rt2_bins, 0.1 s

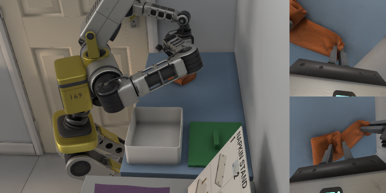R 431 152 35, 28 36 -89, 55 70 45, 30. L 504 274 17, -2 -7 -100, 14 99 -7, 8. Base. Camera -84 -1292 936, 19 81 -56, 96 -28 -8

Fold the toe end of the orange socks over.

0 129 129 136 128 128 128 186 128 128 129 128 128 128 237 128 128 128
